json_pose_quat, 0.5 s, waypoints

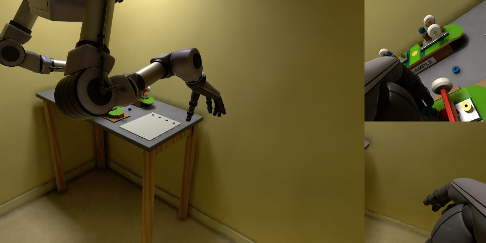R 306 -330 1006, 0 0 -100, 100 0 0, 96, tips 15 -12 123, 26 105 124, 5 106 125, -16 106 122, -40 102 103. L 243 306 877, 0 0 -100, -91 -42 0, 13, tips 15 -32 125, 22 -61 126, 5 -59 126, -11 -40 66, -27 -37 60. Base. Camera -280 -875 1348, 61 67 -43, 76 -64 8
{"right": {"position": [0.306, -0.330, 1.006], "rotation": [0.000, 0.707, 0.707, 0.000], "gripper": 0.096, "thumb": [0.015, -0.012, 0.123], "index": [0.026, 0.105, 0.124], "middle": [0.005, 0.106, 0.125], "ring": [-0.016, 0.106, 0.122], "little": [-0.040, 0.102, 0.103]}, "left": {"position": [0.243, 0.306, 0.877], "rotation": [0.002, -0.841, 0.540, 0.001], "gripper": 0.013, "thumb": [0.015, -0.032, 0.125], "index": [0.022, -0.061, 0.126], "middle": [0.005, -0.059, 0.126], "ring": [-0.011, -0.040, 0.066], "little": [-0.027, -0.037, 0.060]}, "base": [0.000, 0.000, 0.000]}

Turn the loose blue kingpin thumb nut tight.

{"right": {"position": [0.306, -0.329, 1.006]}, "left": {"position": [0.242, 0.306, 0.876], "rotation": [-0.002, -0.455, 0.891, 0.001], "gripper": 0.000, "thumb": [0.016, -0.051, 0.118], "index": [0.021, -0.052, 0.122], "middle": [0.005, -0.052, 0.122], "ring": [-0.011, -0.040, 0.062], "little": [-0.027, -0.037, 0.056]}}
